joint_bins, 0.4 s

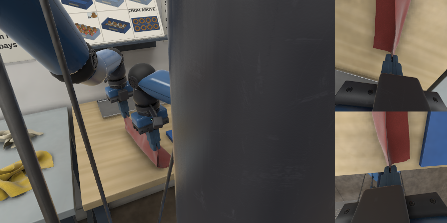R joints -34 -6 106 -3 -102 25, 347 -54 88, 0 -7 -100, 15 -99 7, 2. L joints -23 37 46 3 -81 -149, 594 -19 88, 1 -7 -100, -14 99 -7, 2. Torso joints 842. Base. Camera -196 108 500, 82 -32 -47, -39 -92 -5

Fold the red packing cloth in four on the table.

110 137 104 122 139 146 0 139 118 131 135 139 115 0 128 128 128 128
